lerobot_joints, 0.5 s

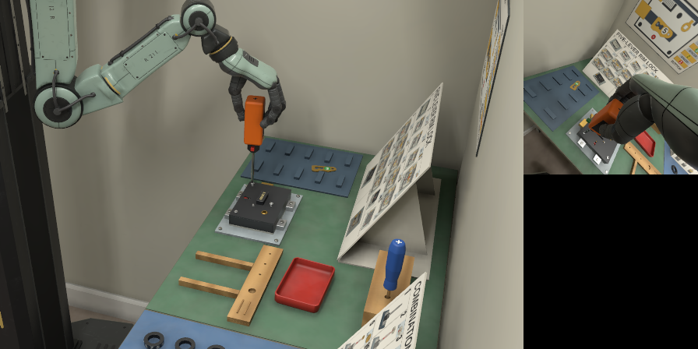R joints -17 -11 138 -5 -91 10, 443 116 223, 0 3 -100, 99 11 0, 36, tips 20 28 149, 27 83 150, 5 82 150, -16 77 145. Torso joints 817. Base. Camera 631 -1249 899, -10 85 -52, 99 14 4
{"j1.pos": -17.4, "j2.pos": -10.7, "j3.pos": 138.3, "j4.pos": -5.2, "j5.pos": -90.9, "j6.pos": 9.8, "grip.pos": 31, "thumb_x.pos": 20.3, "thumb_y.pos": 27.9, "thumb_z.pos": 148.6, "index_x.pos": 27.2, "index_y.pos": 83.4, "index_z.pos": 150.2, "middle_x.pos": 5.4, "middle_y.pos": 82.0, "middle_z.pos": 149.5, "ring_x.pos": -16.0, "ring_y.pos": 76.9, "ring_z.pos": 145.4, "t1.pos": 817.0, "forward.pos": 0.0, "left.pos": 0.0, "turn_left.pos": 0.0}

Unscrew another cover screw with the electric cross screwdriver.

{"j1.pos": -6.1, "j2.pos": -11.3, "j3.pos": 142.0, "j4.pos": 3.6, "j5.pos": -93.7, "j6.pos": -1.6, "grip.pos": 18, "thumb_x.pos": 22.3, "thumb_y.pos": 59.9, "thumb_z.pos": 138.6, "index_x.pos": 26.7, "index_y.pos": 62.2, "index_z.pos": 144.1, "middle_x.pos": 5.5, "middle_y.pos": 71.9, "middle_z.pos": 146.2, "ring_x.pos": -16.0, "ring_y.pos": 76.8, "ring_z.pos": 145.5, "t1.pos": 817.3, "forward.pos": 0.0, "left.pos": 0.0, "turn_left.pos": 0.0}
